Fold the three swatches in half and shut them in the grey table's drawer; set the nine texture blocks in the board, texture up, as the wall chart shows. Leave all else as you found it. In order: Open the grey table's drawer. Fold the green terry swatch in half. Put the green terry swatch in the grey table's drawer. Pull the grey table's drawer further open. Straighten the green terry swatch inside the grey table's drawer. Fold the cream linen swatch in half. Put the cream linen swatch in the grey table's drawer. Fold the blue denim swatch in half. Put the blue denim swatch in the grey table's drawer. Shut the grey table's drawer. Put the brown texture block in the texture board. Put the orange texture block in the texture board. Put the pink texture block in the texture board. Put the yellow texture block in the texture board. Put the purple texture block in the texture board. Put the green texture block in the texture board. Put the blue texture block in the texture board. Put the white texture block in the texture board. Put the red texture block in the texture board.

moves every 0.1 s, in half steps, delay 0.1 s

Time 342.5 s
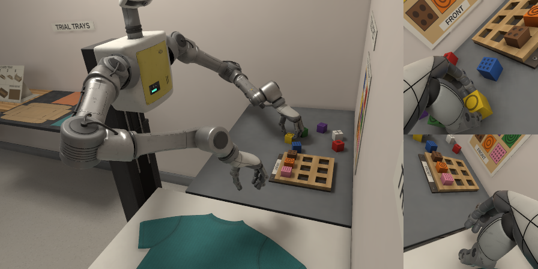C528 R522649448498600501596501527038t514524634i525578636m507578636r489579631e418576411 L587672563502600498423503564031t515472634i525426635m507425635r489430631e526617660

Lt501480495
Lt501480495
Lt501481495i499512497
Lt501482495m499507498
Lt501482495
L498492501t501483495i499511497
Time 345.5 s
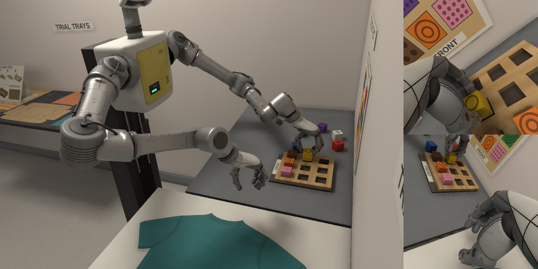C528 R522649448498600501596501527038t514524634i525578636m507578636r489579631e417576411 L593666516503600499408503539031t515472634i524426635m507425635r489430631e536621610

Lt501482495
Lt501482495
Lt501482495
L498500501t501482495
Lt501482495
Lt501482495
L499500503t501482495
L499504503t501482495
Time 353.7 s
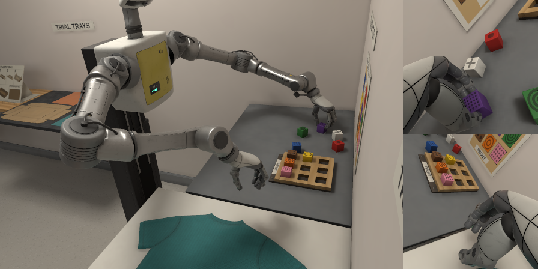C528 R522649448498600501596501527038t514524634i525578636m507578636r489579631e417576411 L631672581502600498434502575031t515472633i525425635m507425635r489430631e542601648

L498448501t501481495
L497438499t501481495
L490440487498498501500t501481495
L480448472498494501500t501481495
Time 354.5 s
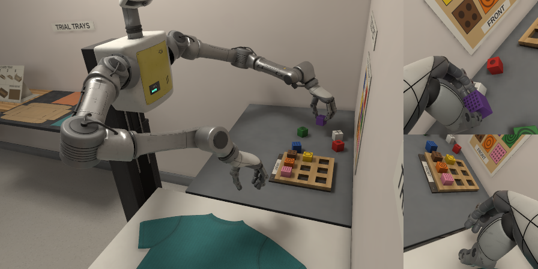C528 R522649448498600501596501527038t514524634i525578636m507578636r489579631e417576411 L623656567502600498428503569031t515472633i525425635m507425635r489430631e542598649

L454498424500490500500t501481495
L455496426500490500500t501481495
L454498424500490500500t501481495
L455498424500488500500t501481495
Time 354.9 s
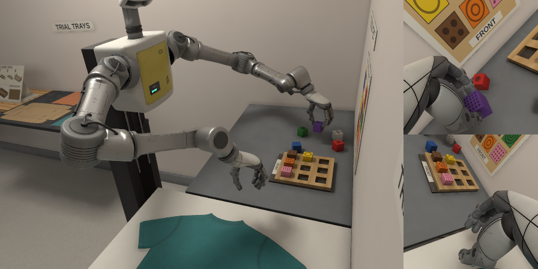C528 R522649448498600501596501527038t514524634i525578636m507578636r489579631e417576411 L615656554502600499423502564031t515472633i525425635m507425635r489430631e543602644

L455496424500488500500t501481495
L455496426500488500500t501481495
L457496425500490500500t501481495
L457496425498490501500t501481495
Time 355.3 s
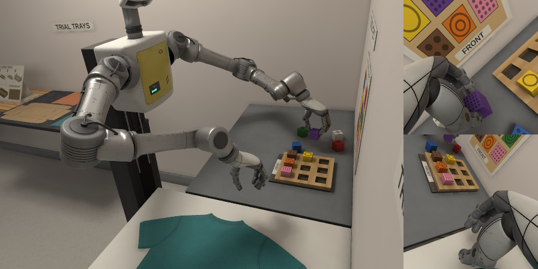C528 R522649448498600501596501527038t514524634i525578636m507578636r489579631e417576411 L605656535502600499417502556031t515472633i525425635m507425635r489430631e543609630

L455496426500490500500t501481495e501516434
L454498427500488500500t501481495e499514430
L455498426500488500500t501481495e496514427
L455496426500490500500t501481495e492514425
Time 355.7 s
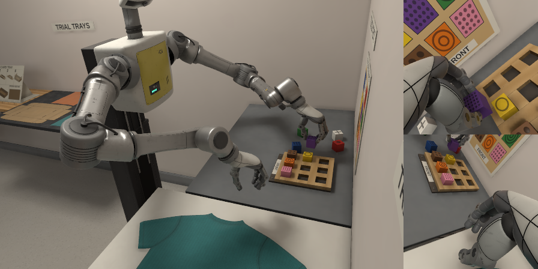C528 R522649448498600501596501527038t514524634i525578636m507578636r489579631e417576411 L596656519502600499413502549031t515472633i525425635m507425635r489430631e542613616

L455498426500490500500t501481495e491512423
L458498427499490498500t501481495e489508424
L465508441499490498500t501481495
L473520460t501481495
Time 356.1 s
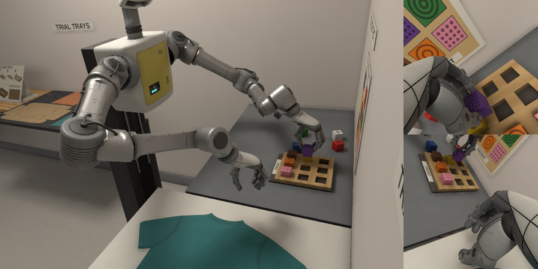C528 R522649448498600501596501527038t514524634i525578636m507578636r489579631e417576411 L589656505502600499410502543031t515472633i525425635m507425635r489430631e541615605

L486532480500496500500t501481495
L495538494t501481494
L499534503t501481494
L497524503t501481495
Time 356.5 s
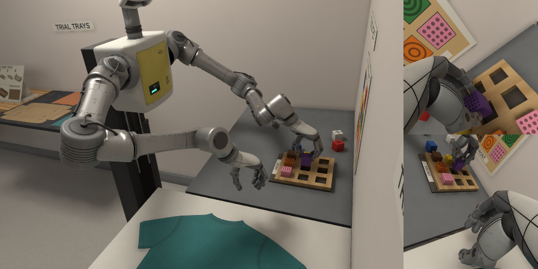C528 R522649448498600501596501527038t514524634i525578636m507578636r489579631e417576411 L586664501502600499409502541031t515472633i525425635m507425635r489430631e537619598

L497512503t501481495
L499502503t501481495
Lt501481495
Lt501481495
Lt501481495
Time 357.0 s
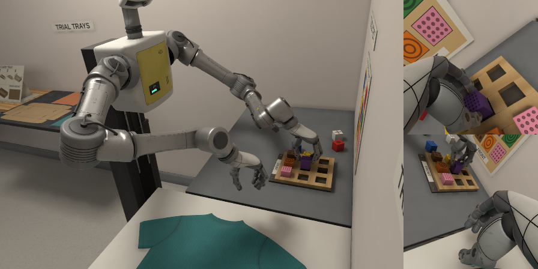C528 R522649448498600501596501527038t514524634i525578636m507578636r489579631e417576411 L586665501502600499409502541031t515472633i525425635m507425635r489430631e536619598

Lt501481494
Lt501481494
Lt501481495
Lt501481495
Lt501481495
Lt501481495
Lt501481495
L497500503t501481494
Lt501481494
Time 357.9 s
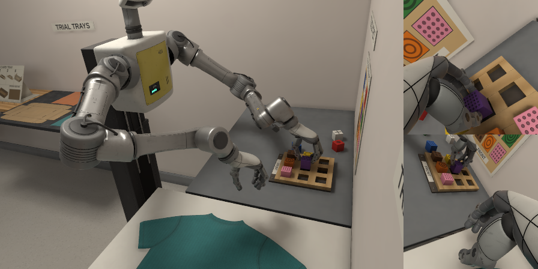C528 R522649448498600501596501527038t514524634i525578636m507578636r489579631e417576411 L586665501502600499409503541031t515472633i525425635m507425635r489430631e537619598

L497502503t501481495
L499502503t501481495
L499504503t501481495
L499504503t501481495
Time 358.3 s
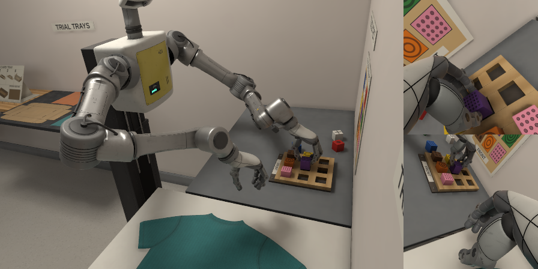C528 R522649448498600501596501527038t514524634i525578636m507578636r489579631e417576411 L586666501502600499409502541031t515472633i525425635m507425635r489430631e536620598

L499506503t501481495
L499506503t501481494
L499508503t501481494
L499508503t501481495
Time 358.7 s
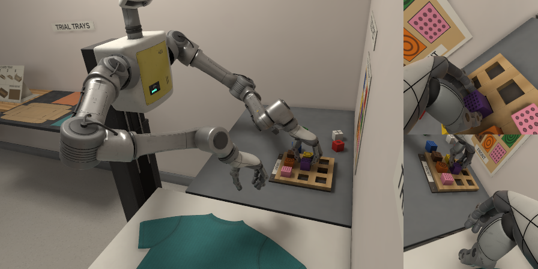C528 R522649448498600501596501527038t514524634i525578636m507578636r489579631e417576411 L586668501502600499409502541031t515472633i525425635m507425635r489430631e536620598

L499508503t501481495
L499506503t501481495
L499506503t501481495
L497504503t501481495
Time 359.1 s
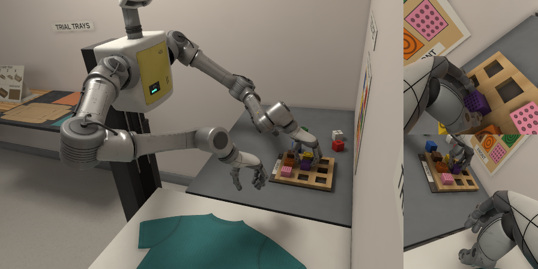C528 R522649448498600501596501527038t514524634i525578636m507578636r489579631e417576411 L586670501502600499409502541031t515472633i525425635m507425635r489430631e535621598

L497502503t501481494
Lt501481495
Lt501481495
Lt501481495
Lt501481495
Lt500490498i499506499m500504499
Lt500499500i500500501m500501500
Lt500501500i500499500m500499500r500499500
hold
Li500499500m500499500r500498500
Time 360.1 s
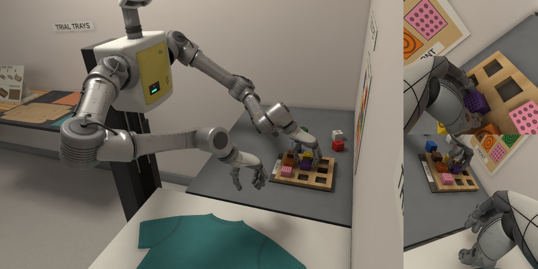C528 R522649448498600501596501527038t514524634i525578636m507578636r489579631e417576411 L586671501502600499409503541034t515474634i525424635m507423635r489429631e535621598

L499500503t500501500i500499500m500499500r500498500
Lt499505500i500495500m500495500r500495500
Lt499509500i500494500m500494500r500490500
Lt499507500m499495500r500490500
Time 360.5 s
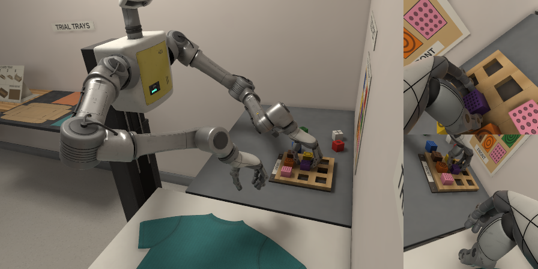C528 R522649448498600501596501527038t514524634i525578636m507578636r489579631e417576411 L586671501502600499409502541041t514477634i525420635m507420635r489425631e535622598

Lr500493500
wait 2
Lt500501501
hold
L499490503
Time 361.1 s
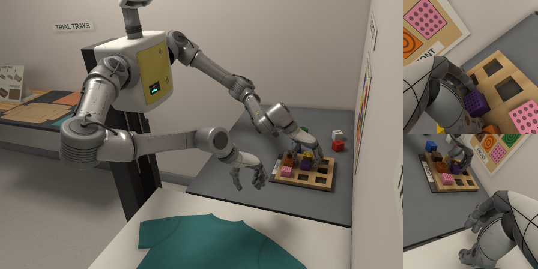C528 R522649448498600501596501527038t514524634i525578636m507578636r489579631e417576411 L586671501502600499409502541049t513481634i525417635m506416635r489416631e535622598

L499476503e510486498
L500462504
L501450508500498500500
L504452524500492500500
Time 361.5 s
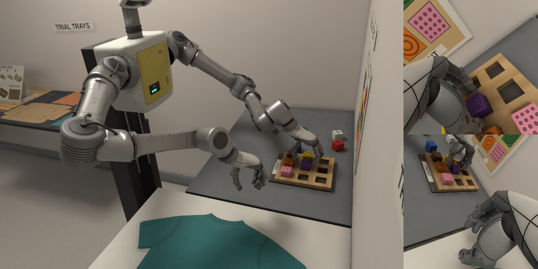C528 R522649448498600501596501527038t514524634i525578636m507578636r489579631e417576411 L586667501502600499409503541049t513482634i525417635m506416635r489416631e536620599

L512468550498484501500
L518486573500476500500
L521496585500472500500e502506548
L523500589500472500500
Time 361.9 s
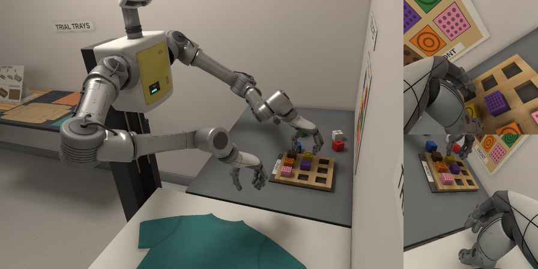C528 R522649448498600501596501527038t514524634i525578636m507578636r489579631e417576411 L589660513503600499404503528050t513482634i525417635m506416635r489416631e538620608

L523500589501472502500
L522500587501472502500
L522498587502472499500
L522498587502470499500e497502541
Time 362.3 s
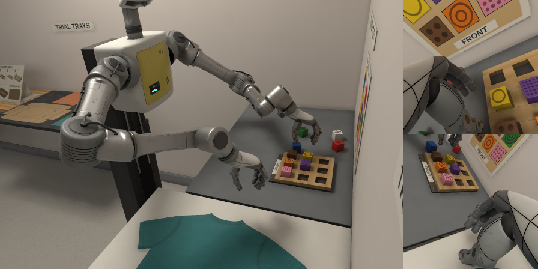C528 R522649448498600501596501527038t514524634i525578636m507578636r489579631e417576411 L593660528502600499401502511050t513482634i525417635m506416635r489416631e537621616

L522500587500470500500e497500541
L522500587500472500500e496500539
L522500587501472502500e492502536
L522498587503472501500e493500534
